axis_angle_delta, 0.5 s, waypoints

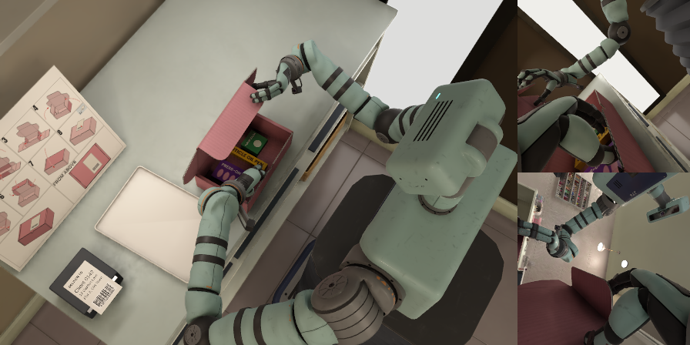R 493 -118 1017, 56 82 -13, -55 48 68, 57, tips 6 6 104, 17 76 105, 4 76 105. L 381 31 884, 1 -26 -97, -6 96 -26, 31, tips 13 -18 105, 17 -61 105, 4 -61 105. Base. Camera 101 462 2162, 21 -33 -92, -82 -57 2

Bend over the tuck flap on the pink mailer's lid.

right position: 0.3 0.0 -1.8; rotation: -0.25 0.96 -0.13 7.1; gripper: 5.7; thumb: 0.6 0.0 0.1; index: 0.1 -0.4 0.1; middle: 0.0 -0.2 0.0
left position: 0.0 0.0 -0.1; rotation: 0.69 -0.30 -0.66 0.1; gripper: 3.0; thumb: 0.0 0.0 0.0; index: 0.1 0.1 0.0; middle: 0.0 0.0 0.0
base: 0.0 0.0 0.0
